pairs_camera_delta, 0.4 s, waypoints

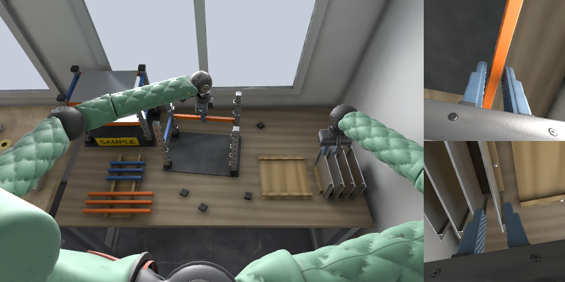R 462 42 1102, 9 58 81, -100 4 8, 24. L -35 -106 1255, 3 59 81, 11 -80 58, 21. Base. Camera 1107, -3 -59 -81

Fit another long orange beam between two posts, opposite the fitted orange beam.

R: position x=+0 y=+0 z=+0 | L: position x=+0 y=-6 z=-8 grip=-2 | base forward=+0 left=+0 turn_left=+0.0
